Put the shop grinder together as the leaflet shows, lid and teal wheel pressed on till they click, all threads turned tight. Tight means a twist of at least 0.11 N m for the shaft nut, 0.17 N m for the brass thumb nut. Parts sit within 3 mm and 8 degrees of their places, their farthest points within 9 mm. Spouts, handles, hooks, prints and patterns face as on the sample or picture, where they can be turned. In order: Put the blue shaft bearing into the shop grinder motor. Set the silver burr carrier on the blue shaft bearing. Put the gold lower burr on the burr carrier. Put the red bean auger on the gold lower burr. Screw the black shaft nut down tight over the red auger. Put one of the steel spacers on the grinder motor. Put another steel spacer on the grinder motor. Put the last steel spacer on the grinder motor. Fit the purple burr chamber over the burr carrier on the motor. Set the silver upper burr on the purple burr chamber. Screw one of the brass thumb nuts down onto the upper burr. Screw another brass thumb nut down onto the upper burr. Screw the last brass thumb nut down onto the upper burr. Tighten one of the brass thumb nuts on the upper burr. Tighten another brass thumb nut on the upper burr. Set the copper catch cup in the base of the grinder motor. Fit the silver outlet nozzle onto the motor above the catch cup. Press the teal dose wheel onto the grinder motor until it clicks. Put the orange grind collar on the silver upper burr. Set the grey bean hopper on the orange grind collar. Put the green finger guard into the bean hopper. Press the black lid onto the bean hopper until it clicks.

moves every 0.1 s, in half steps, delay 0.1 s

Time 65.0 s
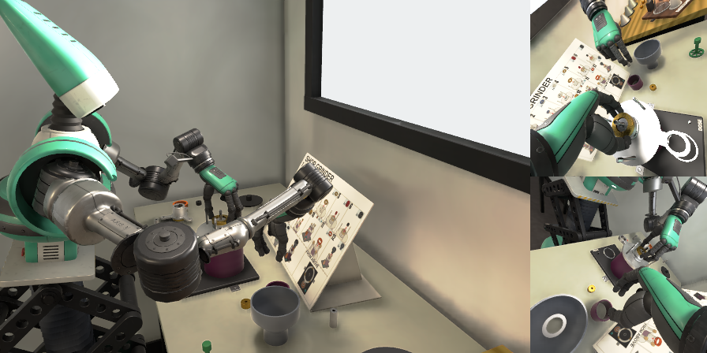C520 R501624457499600499427500569030t515524624i524569626m507569626r490540566l479539560e461585388 L468621501498600499410498543044t515484624i524425626m506425625r490458556l478458551e407622568

hold
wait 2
R499494502 L500500500498500499500t501494499i499503499m500502499
R497488503 L498500499498498496500t500499500i500501500m500501500
R495484503 L497500500498500496500t500501500i500499500m500499500
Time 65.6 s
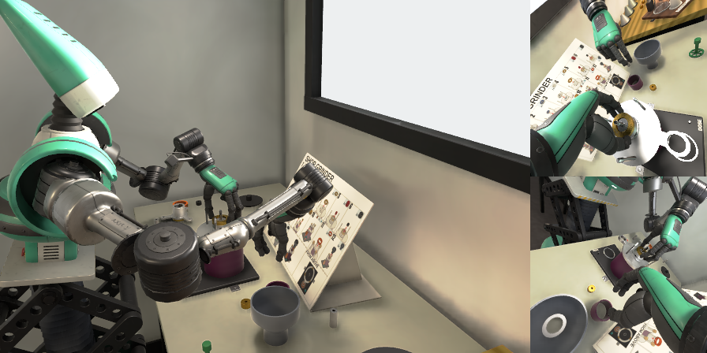C520 R501624457499600499427500569030t515524624i524569626m507569626r490540566l479539560e461585388 L469621501498600498410499543044t515484624i524425626m506425625r490458556l478458551e407622568

R495484503 Lt500501500i500498500m500498500
R497486503 L500498500t500502500i500498500m500498500
R495484506500502500500 L500494500500498500500t500503500i500497500m500497500
R477478520500504500500 L500480500t500504500i500496500m500496500
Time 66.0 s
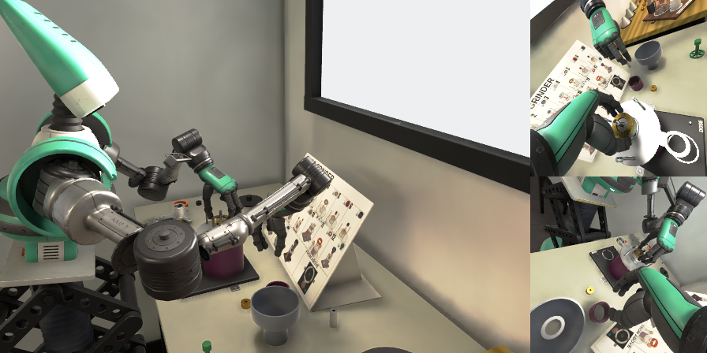C520 R500621458499600499427500569030t515524624i524569626m507569626r490540566l479539560e462584388 L468621501499600498410501543048t515486624i524423626m506423625r490458556l478458551e406622568

R460470537500508500500 L499464502t500502500i500495500m500496500r500501501l500501501
R440466554500510500500 L498448509500504500500t499500500i500497500r500503503l501502503
R427468567500512500500 L499444520500508500500t500499500r500502506l500502505
R421468574500514500500 L496458539500516500500
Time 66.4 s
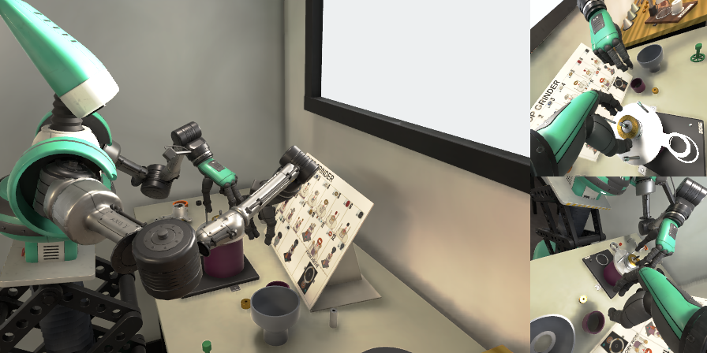C520 R493616465500600499431500572030t515524624i524569626m507569626r490540566l479539560e461583388 L468614502499600498410501543055t515489624i524418626m506419625r490459557l478460552e409620568

R419470576502514501500e508492509 L494478556501522498500r500500503
R419472576502514501500 L491500574501528498500r500500502l501500502
R419476576502514501500 L490514589500534500500r500500502
R419486576500516500500 L489522596500538500500r500500502l501500502
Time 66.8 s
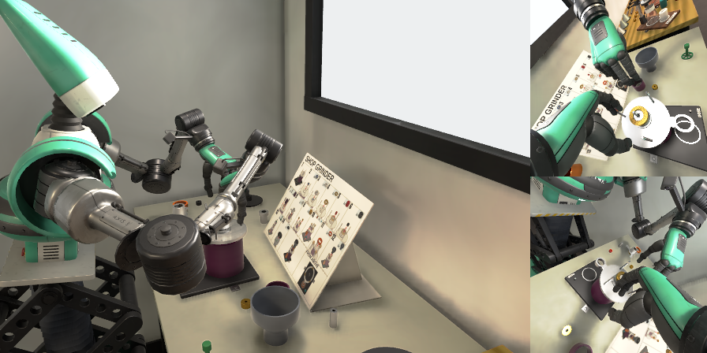C520 R477610480500600499438500578030t515524624i524569626m507569626r490540566l479539560e463582390 L467609512500600498417501556055t515488624i524418626m506419625r490460562l478461556e406617574

R419496576500516500500 L490520597501538498500r500500502l500500502
R419506576502514501500 L492520596503536500500r500500502
R418516574502514501500e525504548 L490522594503536500500
R422532570503514500500 L490522592500536500500l500500501
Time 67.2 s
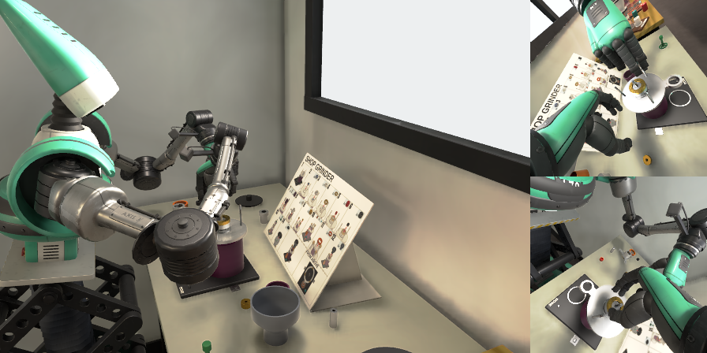C520 R460608495500600499446501584030t515524624i524569626m507569626r490540566l479539560e468584398 L465613532500600499434501575055t515488624i524418626m506419625r490460565l479461559e395618583

R427548567501512498500 L490520586500534500500
R432560563502512501500 L491518574501530498500
R434566562502512501500 L495520559501524498500
R435568560500512500500 L495518540503516500500
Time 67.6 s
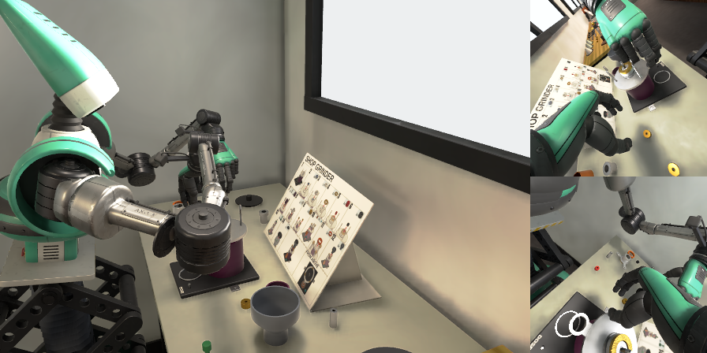C520 R445617510500600499454501589030t515524624i524569626m507569626r490540566l479539560e472587409 L463617549501600499454501589055t515488624i524418626m506419625r490460566l478461560e388616589

R434568559501512498500 L496514526502510501500
R436570559501512498500 L498508514500506500500
R436570559501512498500
R438568557501510498500e491538574
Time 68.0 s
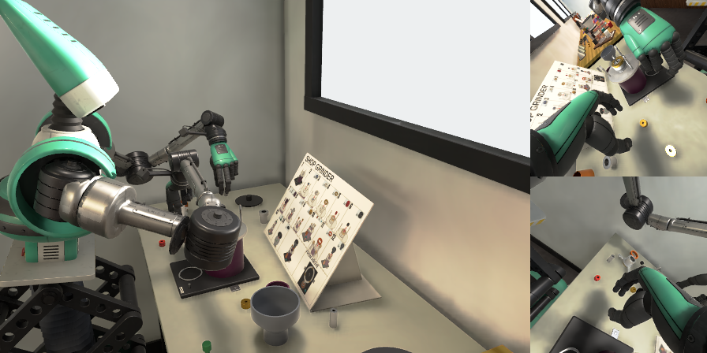C520 R432631522500600499462501592030t515524624i524569626m507569626r490540566l479539560e473594423 L462621556501600499462501593055t515488624i524418626m506419625r490460566l478461560e386615590

R440564554501510498500
R451558545500510500500
R463550537500508500500
R478540523
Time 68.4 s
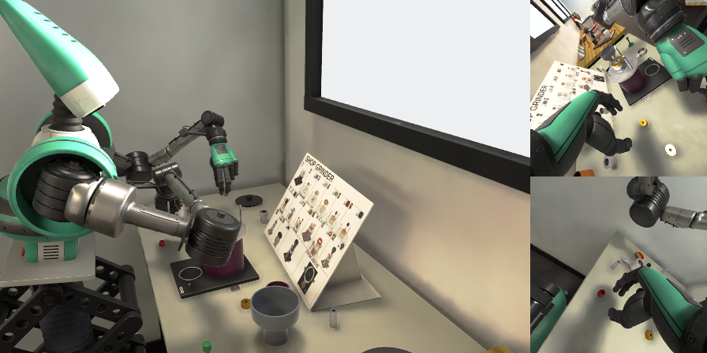C520 R419643533500600499468501595030t515524624i524569626m507569626r490540566l479539560e471602438 L462621556501600499462501593055t515488624i524418626m506419625r490460566l478461560e386615590

R485528514501502498500
R495514506
R496506502
R500502500
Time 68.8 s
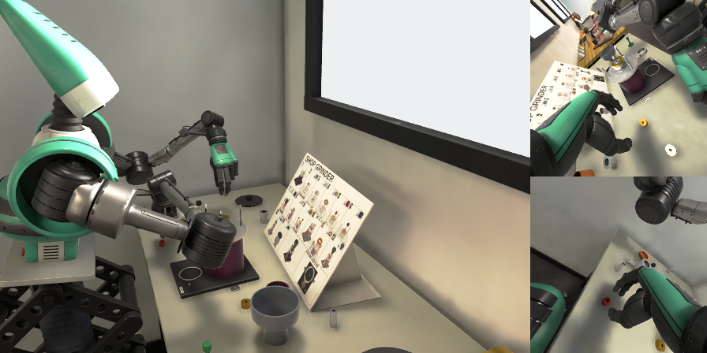C520 R416650536500600499470501595030t515524624i524569626m507569626r490540566l479539560e468606442 L462621556501600499462501593055t515488624i524418626m506419625r490460566l478461560e386615590

hold
hold
R497510503
R495522506
R495534506 L500500500
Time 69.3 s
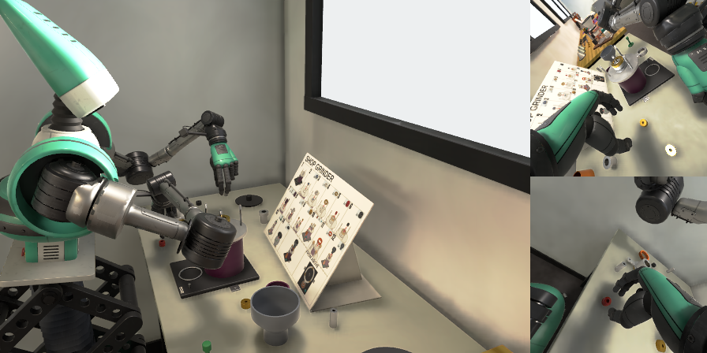C520 R416650537500600499470501596030t515524624i524569626m507569626r490540566l479539560e468606442 L462621556501600499462501593055t515488624i524418626m506419625r490460566l478461560e386615590

R497538503
R497534500
R498522499
R500510500
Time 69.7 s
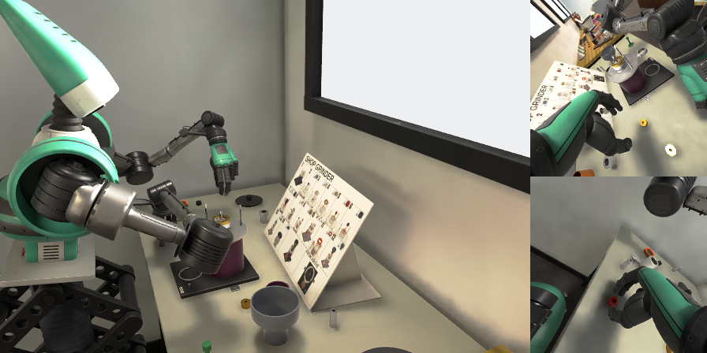C520 R415658537500600499470501595030t515524624i524569626m507569626r490540566l479539560e466610442 L462621556501600499462501593055t515488624i524418626m506419625r490460566l478461560e386616590

hold
hold
Rt500503500i500496500m500496500
Rt500505500i500494500m500494500
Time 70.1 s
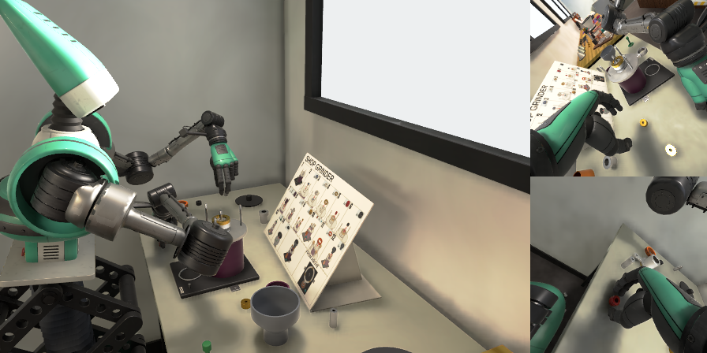C520 R415659537500600499470501595030t515524624i524569626m507569626r490540566l479539560e466610442 L462621556501600499462501593055t515488624i524418626m506419625r490460566l478461560e386616590

Rt500505500i500494500m500494500
Rt500505500i500494500m500494500
Rt500504500i500494500m500494500
Rt500504500i500494500m500494500
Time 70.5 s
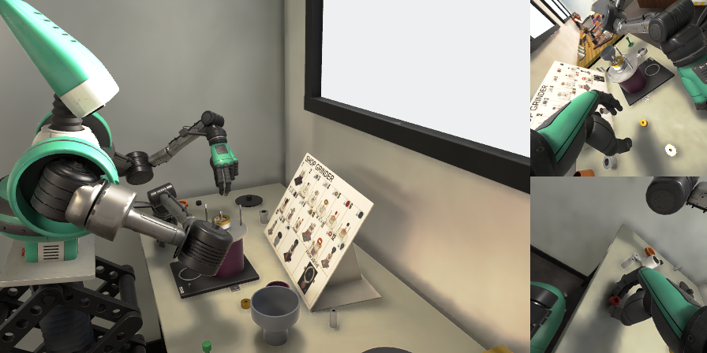C520 R415659537500600499470501595017t515530624i524562626m507562626r490540566l479539560e466610442 L462621556501600499462501593055t515488624i524418626m506419625r490460566l478461560e386616590

Rt500500499i500493499m500493499
Rt500504499i500498499m499498499
Rt501509498i499497499m499497498r500500498l500500498
Rt502515496i499497498m499497497r500500497
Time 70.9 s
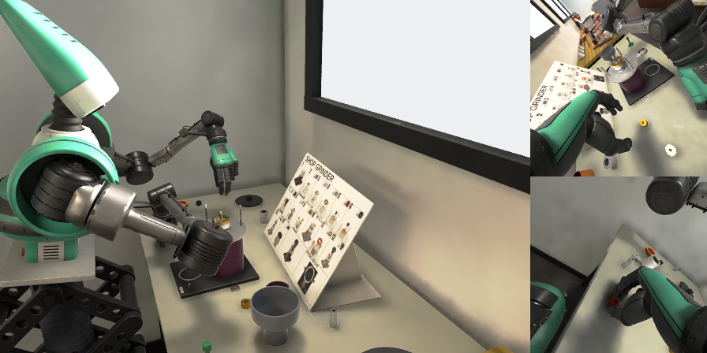C520 R415659537500600499470501595013t515529624i524558626m506557626r490540566l479539560e466610442 L462621556501600499462501593055t515488624i524418626m506419625r490460566l478461560e386616590

Ri499495498l500500497
Ri499493498m500495498r500500497
Rt501511497i498492498m500494498r500500497l501500498
Rl501501498
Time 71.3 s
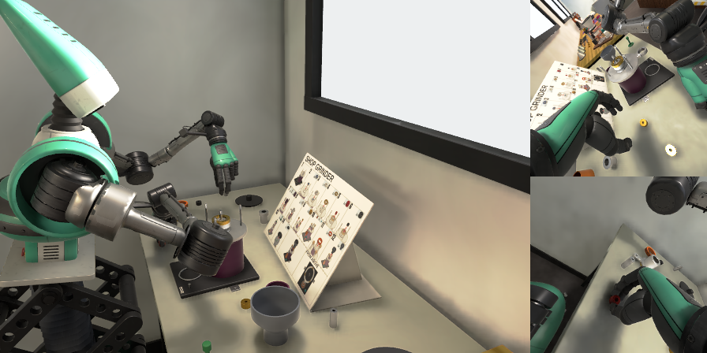C520 R415659537500600499470501595011t515533624i524559626m506558625r490540562l479540556e466610442 L462621556501600499462501593055t515488624i524418626m506419625r490460566l478461560e386616590

Rt500511497r500500497l501501498
R501498498
R503482497m500495498r500501497l500500498
R508464494
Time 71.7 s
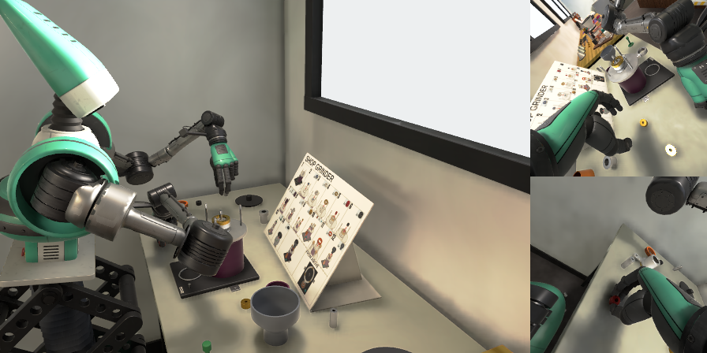C520 R415659537500600499470501595011t515532624i524559626m506557625r490540560l479541554e466610442 L462621556501600499462501593055t515488624i524418626m506419625r490460566l478461560e386616590

R521442484r500501498l500500498
R539428473500502500500e527456468
R553420463e529448454
R559420459r499501499l500501499e524448444
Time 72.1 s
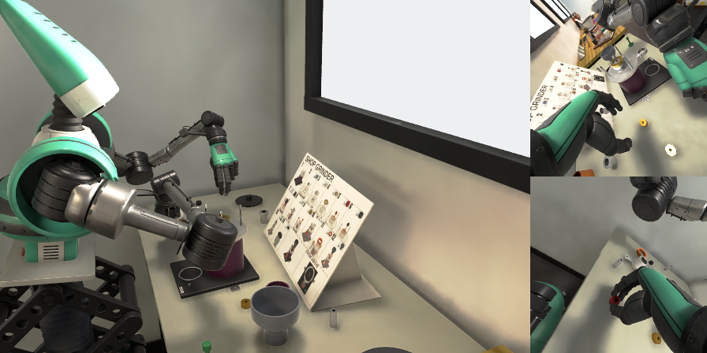C520 R420647533500600499471501596011t515532624i524559626m506558625r490541557l479541552e470605438 L462621556501600499462501593055t515488624i524418626m506419625r490460566l478461560e386616590

R563418457499500502500e518450439
R563418457e514450438 Le504504495
R563420457i499492497r500501499
R563420457500502500500
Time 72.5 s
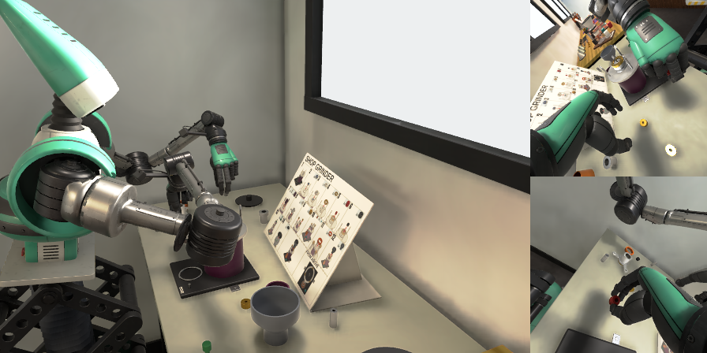C520 R433630525500600499471500596011t515532624i524559626m506558625r490542557l478541551e474594426 L462621556501600499462501593055t515488624i524418626m506419625r490460566l478461560e386616589

R565420455
R565420455
R563428457
R563438457
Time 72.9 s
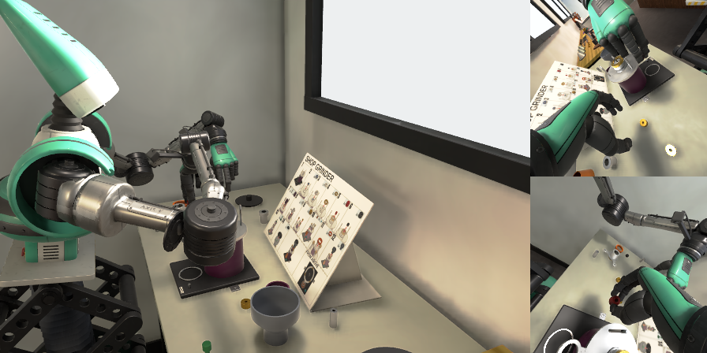C520 R447614516500600500472500596011t515532624i524558626m506557625r490543556l478542551e474586415 L462621556501600499462501593055t515488624i524418626m506419625r490460566l478461560e386616589

R569460454
R570480452499502502500
R565498455
R554508462
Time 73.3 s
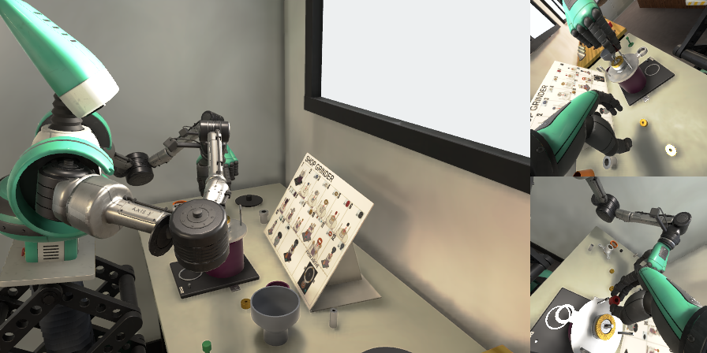C520 R460607506499600500473500596011t515532624i524558626m506557625r490543556l478542551e471583405 L462621556501600499462501593055t515488624i524418626m506419625r490460566l478461560e386616589

R539514473
R524512484
R511508494e497494492
hold
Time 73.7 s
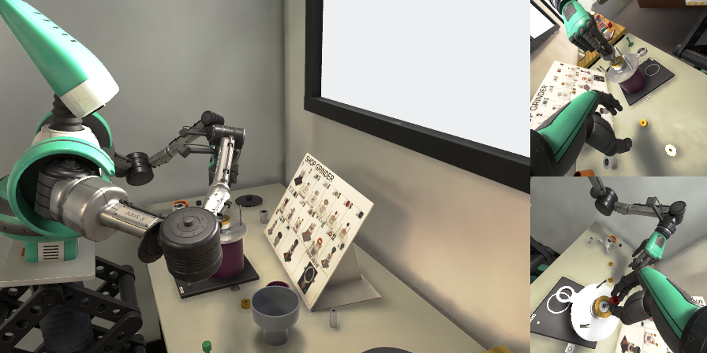C520 R468609501499600500473500596011t515532624i524558626m506557625r490543556l478542551e468584399 L462621556501600499462501593055t515488624i524418626m506419625r490460566l478461560e386616589

hold
hold
R500500500
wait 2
R498502499
R498506499
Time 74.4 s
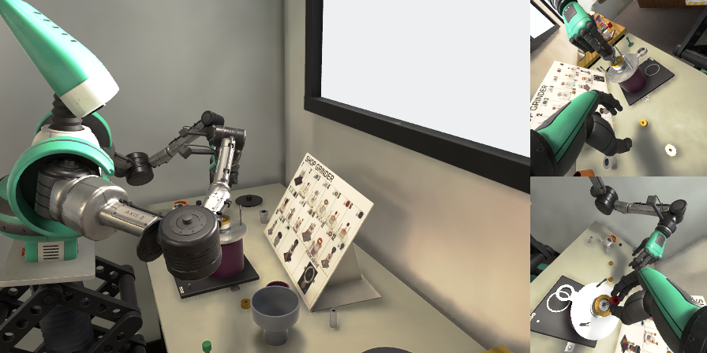C520 R468610501499600499473500596011t515532624i524558626m506557625r490543556l478542551e468583399 L462621556501600499462501593055t515488624i524418626m506419625r490460566l478461560e386616589

R500510497
R500512500
R500512500t502512497m500496499
R500512500
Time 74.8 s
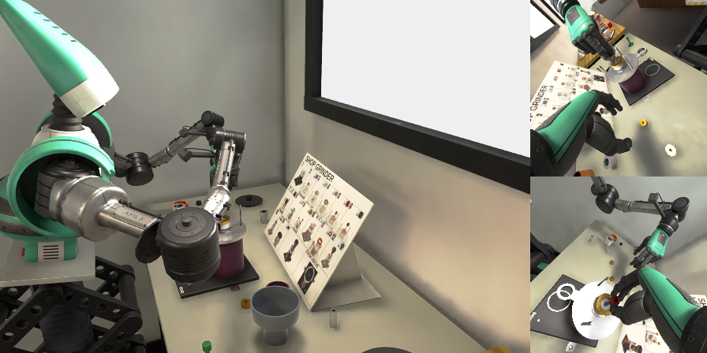C520 R468612501499600499473500596011t515532624i524558626m506557625r490543556l478542551e468584398 L462621556501600499462501593055t515488624i524418626m506419625r490460566l478461560e386616589

R498512499
R498510499
R500510500
R500512500
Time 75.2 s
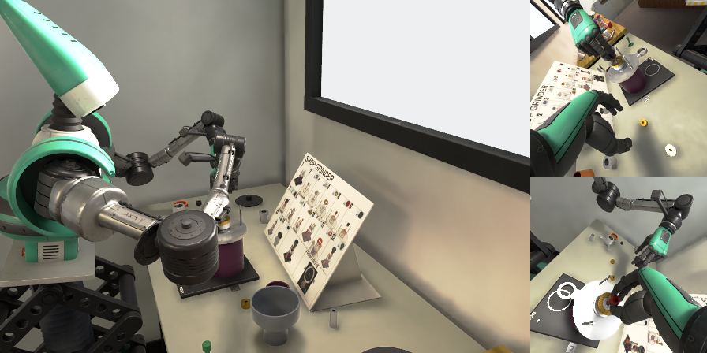C520 R468614501499600499473500596011t515532624i524558626m506558626r490543556l478542551e467584398 L462621556501600499462501593055t515488624i524418626m506419625r490460566l478461560e386616589

R500512500
R498512499
R500512500
R500512500
